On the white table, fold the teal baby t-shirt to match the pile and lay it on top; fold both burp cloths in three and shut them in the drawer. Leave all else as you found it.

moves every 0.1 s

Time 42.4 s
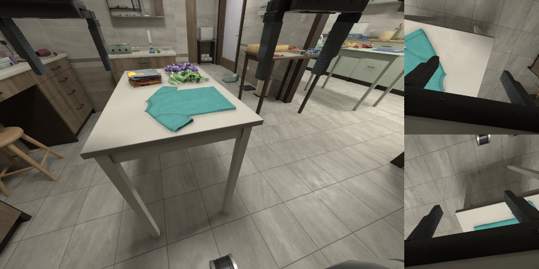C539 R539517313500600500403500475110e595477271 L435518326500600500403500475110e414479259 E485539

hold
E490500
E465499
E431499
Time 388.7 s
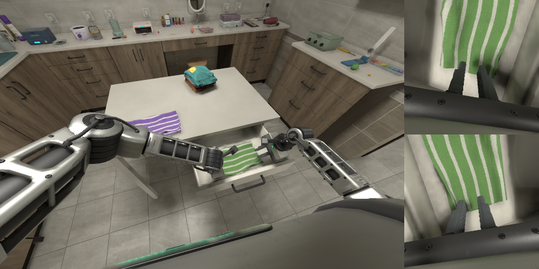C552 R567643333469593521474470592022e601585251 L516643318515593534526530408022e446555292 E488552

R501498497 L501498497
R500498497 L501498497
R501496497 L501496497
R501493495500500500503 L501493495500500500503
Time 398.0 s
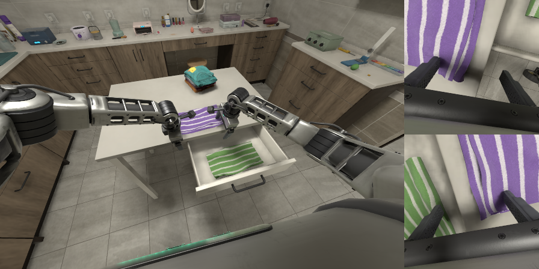C552 R525628362484597520473476593106e581574297 L474628346502597526527524407107e422540293 E488552

R528501506 L530502505
R527501505 L528502505
R525501505500500500500 L526502504
R523502504 L524502503
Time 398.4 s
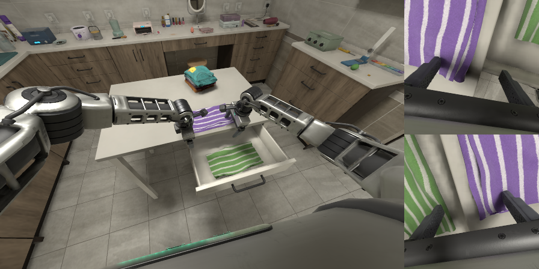C552 R537628364484596521473476593105e588572295 L485628349502596526527525407104e432542295 E488552

R521502504 L522502503500501499500
R519501503500500501497 L519502503500501499497
R517502503503500502500 L517503502503500499500
R516503503506500503497e514502486 L517503502507501500497
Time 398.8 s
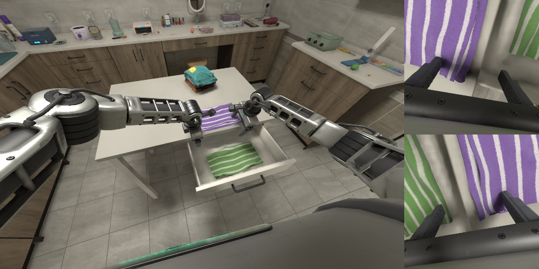C552 R544628365482596523473473593102e593570292 L492628350502596529527527408101e439544296 E488552

R514503502508499504500 L517504501508501500500
R513503502508499504497 L515504502508501500497
R513504502508500504500 L514504501509501500500
R512504501508500505497 L513505500509501501497
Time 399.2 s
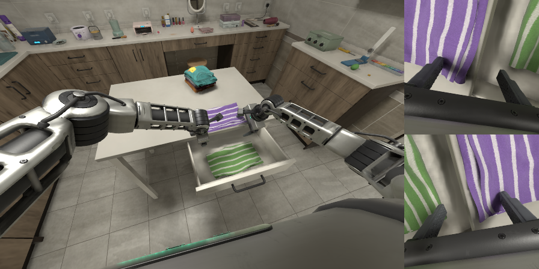C552 R551630366475590536475458587093e600570285 L499629351502590544525542413093e443545296 E488552

R511504500508499504500 L512505500509501501500
R511505500508499504497 L511506500508501501497
R509504499507499504500 L509505499508501500500
R507504499507499504496 L507505497508501500496
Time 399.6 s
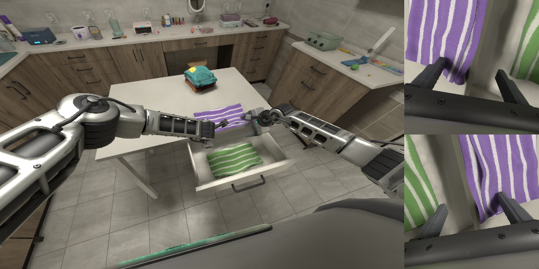C552 R555631366469583547477446581087e605569279 L504631351501583556523555419087e447546295 E488552

R505504499507499504500 L506504497507501501500
R504504498506500503496 L505504497506501501495e507502499
R504503497506500503500 L504504497506501501500
R504503497505499503495 L504504497506501501495
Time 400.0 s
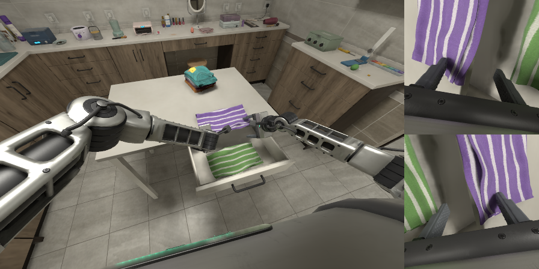C552 R557631365465576554479437575083e609569274 L505631350501576565521563425083e450548295 E488552

R504503498505499503500 L504504496506501500500
R504504498506499503496 L504504496505501500495
R503503497506499503500 L503504496505501501500
R503503497505499503495 L503504496506502501495
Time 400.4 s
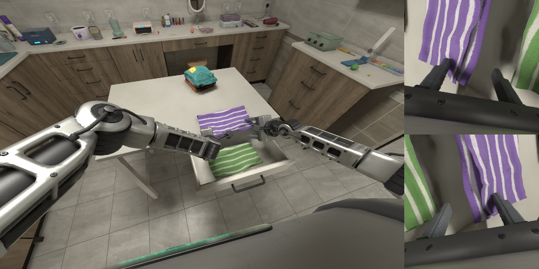C552 R558632364460569561481429567075e611568271 L507632350501569573519571432074e451550294 E488552

R502502497505499503500 L503503496506502500500
R502503496505499502496 L503504496505501500496
R501502496506499503500 L502503496505501501500
R501502496505499503500 L501503496505501501500
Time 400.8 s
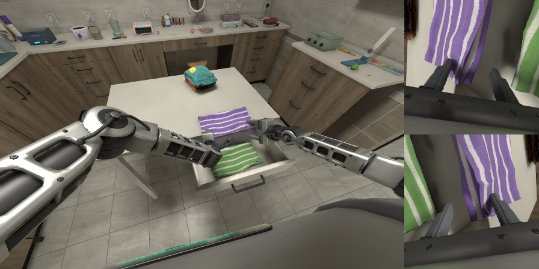C552 R559631363456560567483422560067e612567268 L508631348502560580517578440067e452552293 E488552

R501502498 L501503497
L500502498500500500500
R500501500500500500500 L500502499
hold
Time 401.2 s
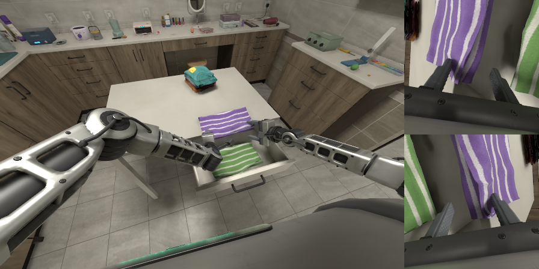C552 R559632362455558568484420557067e613567268 L508632348502558582516581443067e453553293 E488552

hold
L500502499499500500510
hold
L499501500
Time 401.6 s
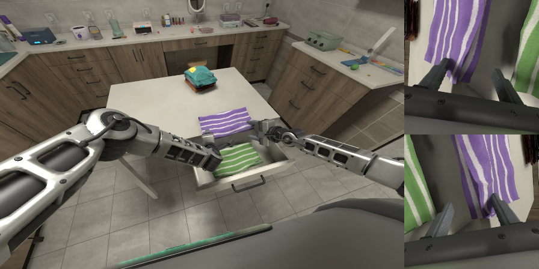C552 R559632362455558568484420557067e613567268 L508632347502558581516580442077e453553293 E488552

hold
L499500501500500500511
hold
L499500502
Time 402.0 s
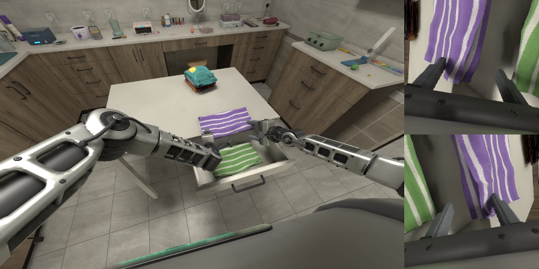C552 R559632362455558568484420557067e613567268 L508632347502558581516580442088e453553293 E488552

L498500506
L497499512
L495499518
L494499521
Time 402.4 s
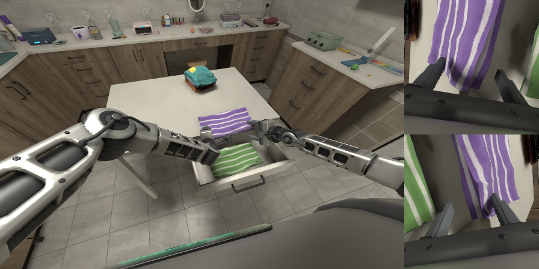C552 R559632362455558568484420557067e613567268 L506632354502558581516580442088e453553293 E488552

L495500519
L497499513500500499494
L499498505
L499497500500500500494
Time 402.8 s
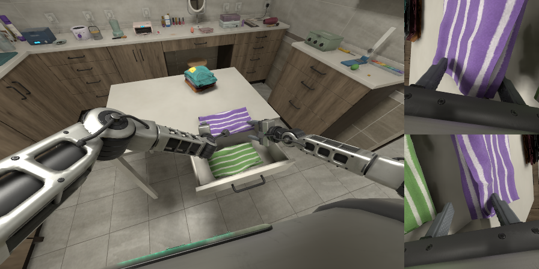C552 R559632362455558568484420557067e613567268 L505631358502558581517580442076e452553293 E488552

L501496496
L502494494500500500492
L503493492
L502493491500500500490
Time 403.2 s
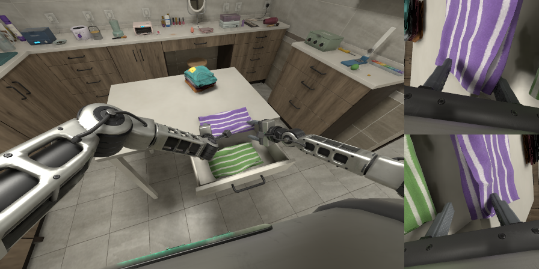C552 R559632362455558568484420557067e613567268 L506628355502558581517580442058e451551294 E488552

L502493491
L502493492500500501489e502492503
L502494494
R500501500 L502495495500500500489
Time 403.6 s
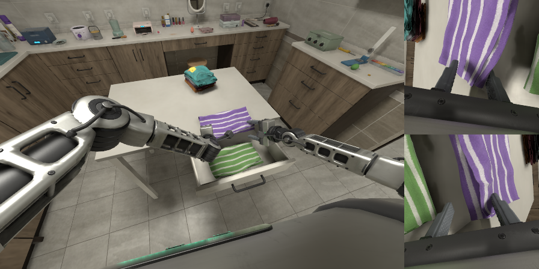C552 R559631362455558568484420557067e613567268 L506625352502558581516580442047e451548295 E488552

L501496496
L501497497500500500488
L501498498
L501499497499500500490
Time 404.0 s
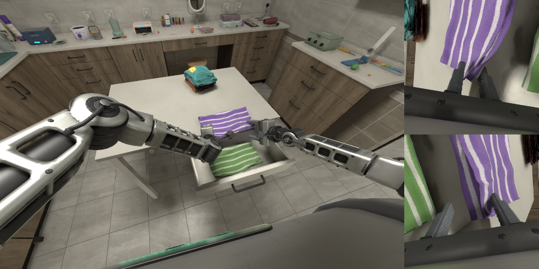C552 R559631362455558568484420557067e613567268 L507624350502558581516580442014e451547295 E488552

L502499496498500499490
L501500497499500499493
L501501498
L501501497500500500495
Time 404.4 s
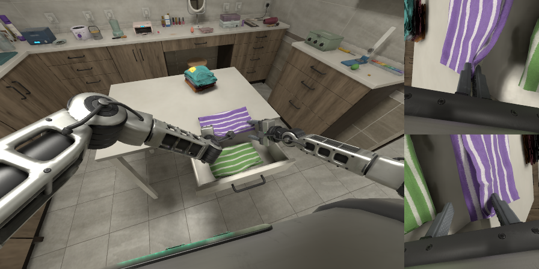C552 R559631362455558568484420557067e613567268 L507623349502559581517579441003e450546295 E488552

L501501497
L500503498499500500500
hold
L500502499
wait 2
R500501499499500500510
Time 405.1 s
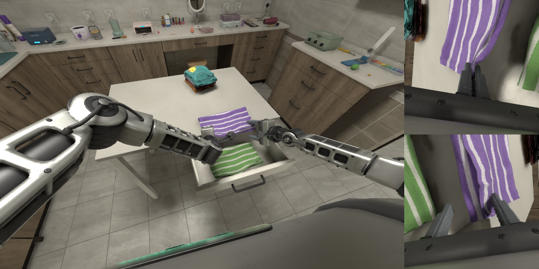C552 R559631362455558568484420557067e613567268 L507624349502559581517579441004e450546295 E488552

R500501498499500500521
R500500499
R500500501
R498499507
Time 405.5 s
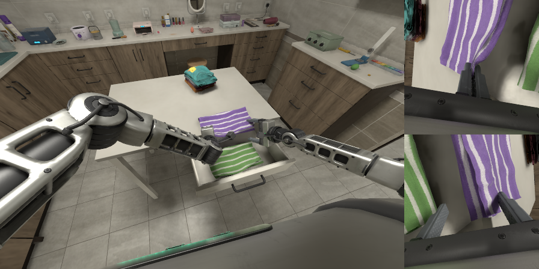C552 R559632362455558568484420558088e613567267 L507624349502559581517579441004e450546295 E488552

R496499513
R494500520
R493500525500500500503
R494499522
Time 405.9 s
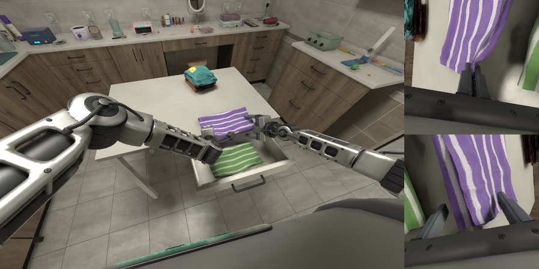C552 R557632368455558568484420558088e609569273 L507624349502559581517579441003e450546295 E488552

R496499516500500500495
R499499507
R501497500501500500487
R501495495
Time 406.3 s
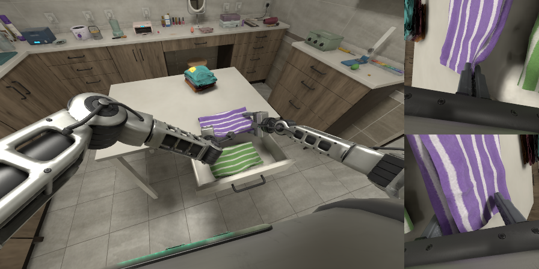C552 R556631374455558568484420558078e607570276 L507624349502559581517579441003e450546295 E488552

R502494493500500500490
R503493491
R503492489500500500490
R502492490
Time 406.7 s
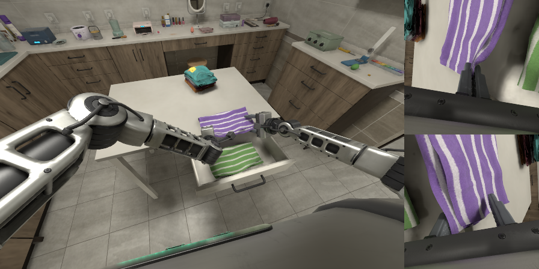C552 R557628370455558568484420558058e611567273 L507624349502559581517579441003e450546295 E488552

R502493491500500500489
R502494493
R502494496500500500489
R501496497
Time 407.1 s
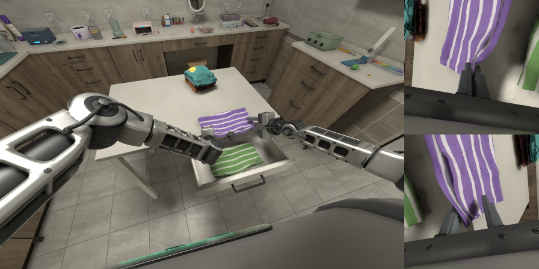C552 R558625367455558568483420558036e613565270 L507624349502559581517579441003e450546295 E488552

R501497497500500500488
R501498497499500500500
R501499497499500500488
R501499497499500500500
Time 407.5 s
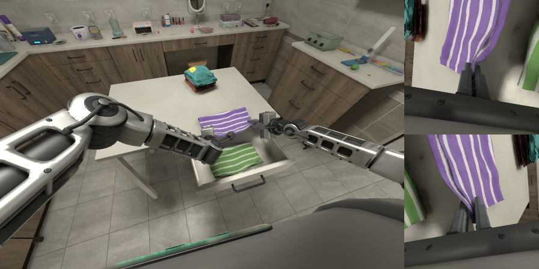C552 R558624365455559567484420558012e614564269 L507624349502559581517579441003e450546295 E488552

R501500496499500500496
R501501497
R500501498500500500495
R500501498
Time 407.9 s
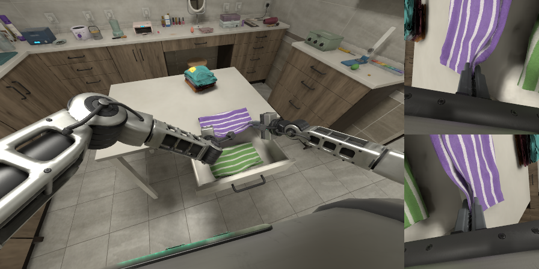C552 R559624364455559567484421559004e615563268 L507624349502559581517579441003e450546295 E488552

R500502498
hold
hold
hold
R502497495499500499500 L501498495
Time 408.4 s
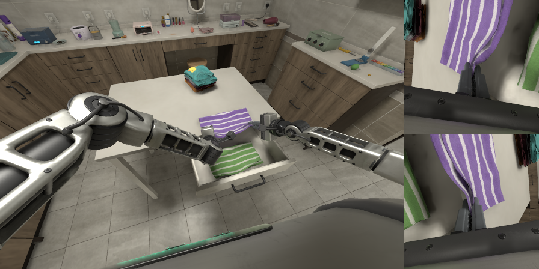C552 R559624363455559567484421559004e615563268 L507624349502559581517579441003e450546295 E488552

R503493490498500499500 L502494490498500500500
R503490489 L503491489498499500500
R503490490499500500500 L503490489498500500500
R504491489498500500500 L503491489
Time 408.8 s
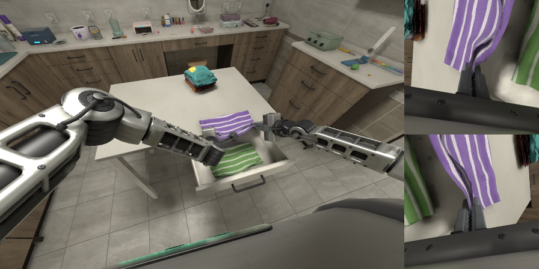C552 R560620359456561566483422560004e618559265 L509620344502561579517577439003e449544296 E488552

R503492488498500499500 L503493488499500499500
R503492487498500499500 L503493487498499499500
R504493485 L504492486
R505493483498500500500 L504492484498500500500
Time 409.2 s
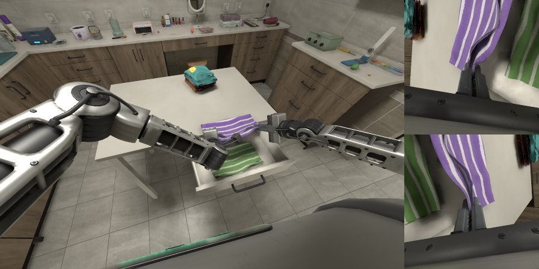C552 R562617353457563564482424563004e622553262 L510617338503563578518576438003e449542296 E488552

R505493482497500499500 L505493482497500499500
R505493482 L505493482497500499500
R505493483498500499500 L505493483
R504494485498500500500 L504494485498500500500
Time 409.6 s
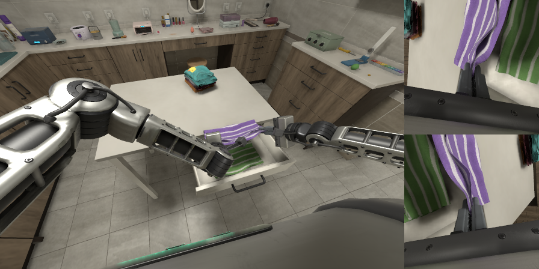C552 R564613345458566562481427565004e625543260 L512614330503566575518574435003e449540297 E488552

R503496487498500500500 L504496487498500499500
R503498490498500499500 L503497490498500499500
R502498493498499499500e501494498 L502499493498500499500
R499500499498499500500e500496502 L500500500498500500500
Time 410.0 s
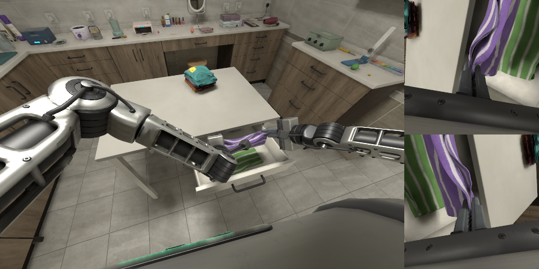C552 R565612340458568560481429567004e626537259 L513612325504568573519571433003e449539297 E488552

R498501505498500500500 L498501505498500500500
R499501511 L497502510
R499503512 L497503512
R497503512499500499500 L497503513e498498500
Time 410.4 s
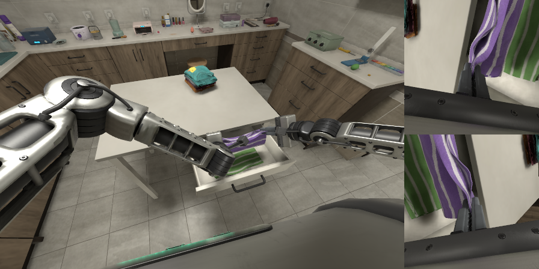C552 R564613344458569559481430568004e625539262 L512613329504569572519570431003e448539297 E488552

R496504515 L496504516499500499500e497496501
R494506521e492529506 L494505520e495498500
R493507523 L493506523499500500500
R494506522499500500500 L494507522
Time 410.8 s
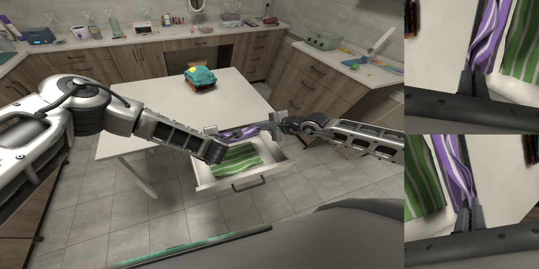C552 R562615351458570558480430569004e622551264 L511615336505570571520569431003e446539297 E488552

R496508517 L495508517499500500500
R497507512 L496508512
R498508506499500499500 L498509506499500499500
R499509502 L500509502
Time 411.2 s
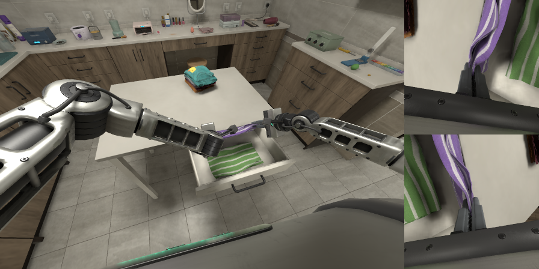C552 R560619358458571557480432570004e618559267 L509619343505571570520568430003e446541296 E488552

R500511500 L500510500
R501513499499500500500 L501512498499500500500
R501513499 L501513498
R501512499 L500514498499500500500
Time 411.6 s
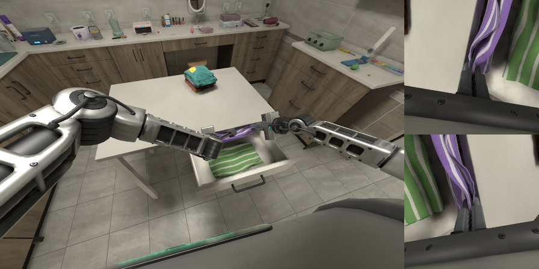C552 R560624358458571556480432571004e616562267 L509624343505572570520568429003e447545296 E488552

R501513497498500499500 L500513497498500499500
R501514494497500499500 L502512495497500499500
R502513492496500499500 L502513492497500499500
R503513490496500499500 L503513490496501499500
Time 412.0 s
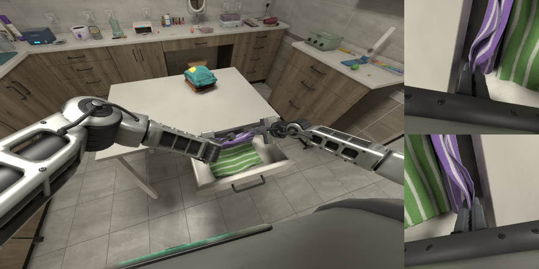C552 R561629356459573554479435573004e615563267 L509629341505574567521565427003e447548295 E488552

R503511489496500499500 L503512489496500499500
R503511489496500499500 L503511489496500499500
R503510489496500498500 L503510488496500499500
R503509489496500498500 L503509489496500499500
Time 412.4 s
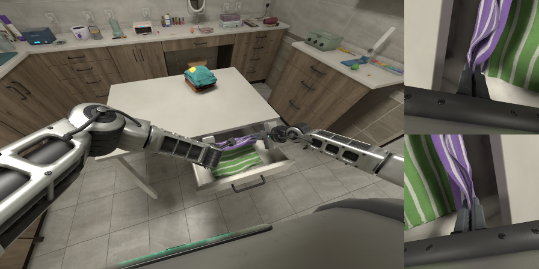C552 R562635351461578549478440577004e616563266 L510635336507578562522560423003e448551294 E488552

R503508489496500499500 L503507490496500498500
R503507490495500499500 L503507490495500498500
R503506490495500498500 L503507490495500499500
R503506490496500499500 L503506490495500499500
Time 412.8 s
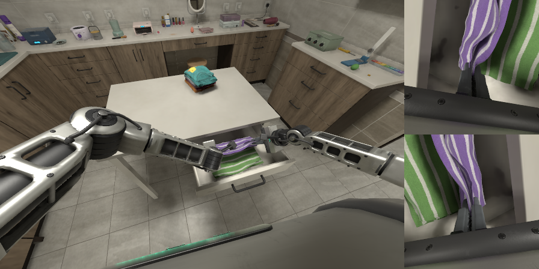C552 R564638346462582544477446581004e616562265 L512638331509582557523554419003e448553293 E488552

R503506490496500499500 L503505490496500499500
R503504491495500498500 L502504491496500499500
R502503491495500498500 L502503491495500498500e500498501
R502503492495500499500 L502503492495500498500
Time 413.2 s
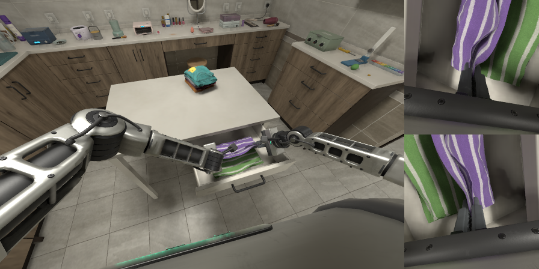C552 R565640343464585539476451584004e617561265 L513640328510585552524549416003e447553293 E488552

R502502492495500499500 L503502492495500499500
R503501492495500498500 L502502492494500499500
R502502492494500498500 L502501492494500498500
R502502493494500499500 L502501493495500498500
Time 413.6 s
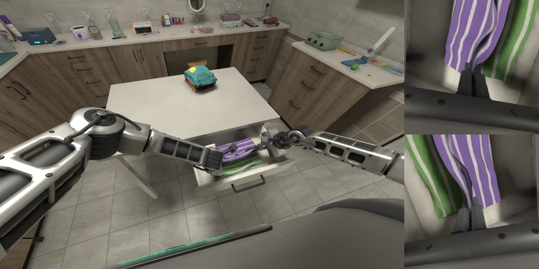C552 R566641338466589531475460588004e617560266 L514641324512589544525540412003e447553293 E488552

R502501493495500499500 L502502493495500498500
R502501493495500498500 L502502493495500499500
R501501493495500498500 L502501493494500499500
R501501494494500499500 L502500493494500498500
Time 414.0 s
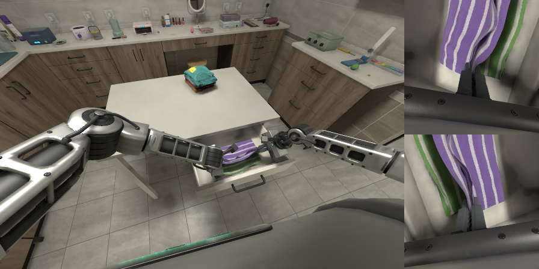C552 R566641336468591525474466590004e617560266 L515642321514591538526534410003e446553293 E488552

R501500495496500499500 L501500496
hold
L500500499499500500500
hold
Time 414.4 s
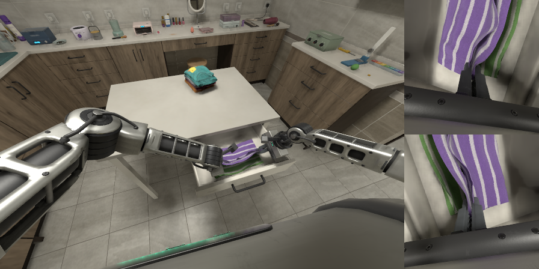C552 R567641334469593521474470592004e617560267 L515642319515593534526530408003e446553293 E488552

hold
L500500500
R501500500499500500510 L500500500500500500510
R501501498500500500505 L501501498500500500505
R501502496500500500509 L501502495500500500509
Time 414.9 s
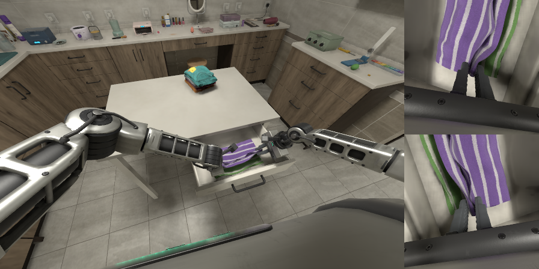C552 R567642334469593521474470592007e617560266 L515642319515593534526529408013e446553293 E488552

R502502494 L502503493
R502502493500500500507 L502502494500500500507
R502502493 L502501494
R502501494 L502501494
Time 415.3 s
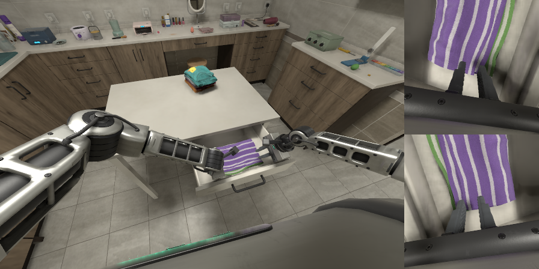C552 R568643331469593521474471592022e618558265 L516643316515593534526529408022e446554293 E488552

R501500495 L501500494
R501499495 L501500494
R502498494 L501498494
R502496493499500500503 L502496493499500500500
